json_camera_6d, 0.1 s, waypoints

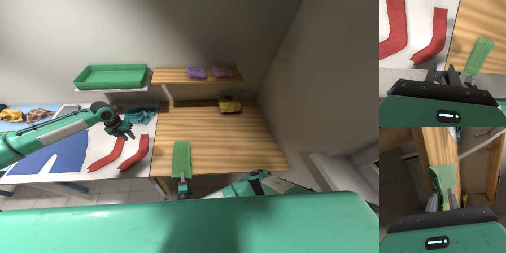R -44 293 751, -11 -55 83, -3 -83 -55, 26. L -327 62 689, 17 60 78, 98 -14 -10, 30. Base. Head -3 52. Camera 792, 0 -62 -78
{"right": {"position": [-0.044, 0.293, 0.751], "rotation": [-0.994, 0.083, -0.075, -0.028, -0.832, -0.553], "gripper": 0.026}, "left": {"position": [-0.327, 0.062, 0.689], "rotation": [-0.050, -0.789, 0.612, 0.984, -0.143, -0.104], "gripper": 0.030}, "base": [0.000, 0.000, 0.000], "head": [-0.051, 0.900]}

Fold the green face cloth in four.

{"right": {"position": [-0.043, 0.293, 0.752], "rotation": [-0.994, 0.083, -0.075, -0.028, -0.832, -0.554], "gripper": 0.017}, "left": {"position": [-0.328, 0.062, 0.690], "rotation": [-0.049, -0.789, 0.612, 0.985, -0.138, -0.099], "gripper": 0.030}, "base": [0.001, 0.000, 0.000], "head": [-0.054, 0.900]}
